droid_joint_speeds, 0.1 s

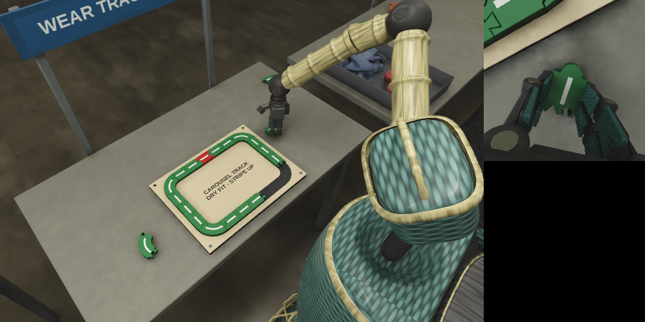R joints 143 41 5 109 -56 -44 -18, 667 -446 33, 0 0 -100, 67 -75 0, 43. Torso joints 635. Base. Camera 83 425 1090, 42 -47 -78, -75 -67 0

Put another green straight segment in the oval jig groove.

[0.21, -0.17, -0.09, 0.09, 0.26, -0.04, 0.53, 0.70, 0.000, 0.000, 0.000, 0.00]
